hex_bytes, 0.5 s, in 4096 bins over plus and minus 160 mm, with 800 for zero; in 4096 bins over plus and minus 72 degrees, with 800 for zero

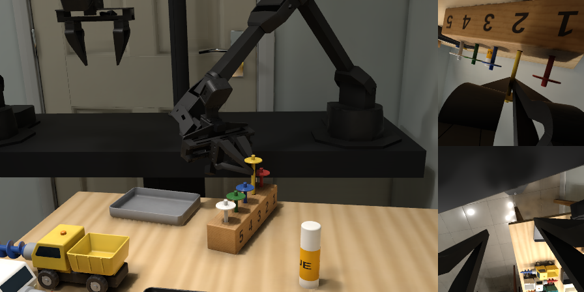R -246 95 953, 0 100 2, 99 0 -11, 66. L 48 259 733, 60 26 -76, 79 1 62, 5. Camera 349, -1 29 96, 100 2 0

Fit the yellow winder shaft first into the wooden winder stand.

8067FD7FC8008008000008528068197FF802804FFF
